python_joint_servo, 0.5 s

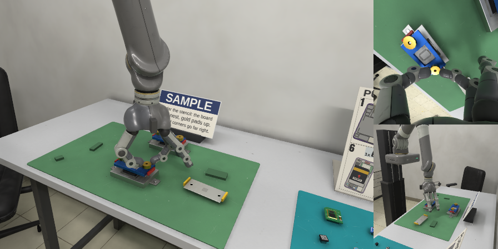R joints 20 50 -2 114 1 19 2, 496 -176 875, 0 0 -100, 83 -55 0, 17, tips 0 -22 158, 30 105 171, 0 18 160, -30 108 170. Torso joints 915. Camera 59 -571 1254, 77 49 -41, 56 -83 6
arm.servo_j([0.357, 0.877, -0.032, 1.982, 0.012, 0.332, 0.031])
arm.gripper.move(0.017)
arm.move_thumb(0.000, -0.022, 0.158)
arm.move_index(0.030, 0.105, 0.171)
arm.move_middle(0.000, 0.018, 0.160)
arm.move_ring(-0.030, 0.108, 0.170)
torso.move(0.915)

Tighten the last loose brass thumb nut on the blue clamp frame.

arm.servo_j([0.187, 0.893, -0.225, 1.988, 0.490, 0.371, 0.730])
arm.gripper.move(0.002)
arm.move_thumb(0.000, -0.015, 0.154)
arm.move_index(0.030, 0.096, 0.176)
arm.move_middle(0.000, 0.007, 0.155)
arm.move_ring(-0.030, 0.097, 0.175)
